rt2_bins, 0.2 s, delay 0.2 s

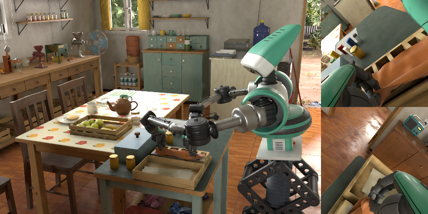R 367 141 889, 1 -1 -100, -5 100 -1, 0, tips 16 48 120, 24 61 124, 6 57 124, -10 43 56, -22 42 51. L 546 144 889, -1 -1 -100, -3 100 -1, 0, tips 18 -47 121, 24 -59 125, 6 -55 123, -10 -43 56, -22 -42 51. Base. Camera -79 1595 1594, 38 -88 -29, -92 -39 -2

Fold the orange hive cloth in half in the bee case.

0 128 147 127 128 128 128 255 128 128 128 128 128 128 128 128 128 128 128 128 128 128 128 128 146 128 128 128 128 254 128 128 128 128 128 128 128 128 128 128 128 128 128 128 128 128 128 128
